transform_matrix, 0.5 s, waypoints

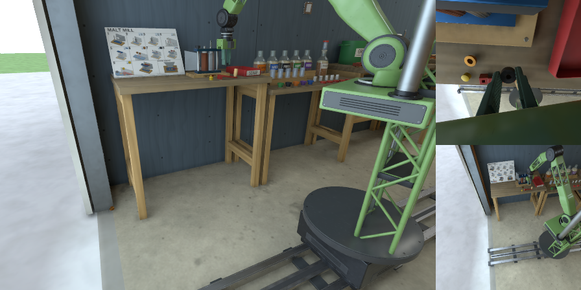R 844 33 871, 0 0 -100, -1 -100 0, 27. Base. Camera -192 1126 1018, 65 -65 -40, -70 -71 1
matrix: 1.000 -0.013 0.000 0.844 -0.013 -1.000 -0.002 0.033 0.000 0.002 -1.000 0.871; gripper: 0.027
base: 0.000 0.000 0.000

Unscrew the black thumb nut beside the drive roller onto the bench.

matrix: 0.953 -0.302 0.000 0.844 -0.302 -0.953 0.002 0.032 -0.001 -0.002 -1.000 0.824; gripper: 0.000
